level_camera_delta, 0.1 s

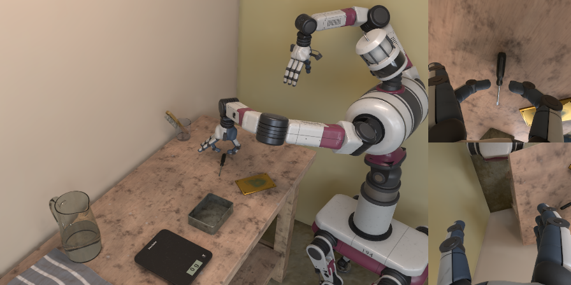R 375 841 1698, 0 100 0, -67 0 -74, 126, tips 0 -75 145, 23 74 147, 0 74 147, -23 74 147. L 37 1094 1467, -9 100 2, 98 9 -16, 29, tips 0 24 129, 23 -97 134, 0 -22 131, -23 -101 131. Camera 1144, 0 58 82, 100 0 0

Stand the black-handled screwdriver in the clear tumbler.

L500506500500500500499t500500500i500496496m500500500r500497498
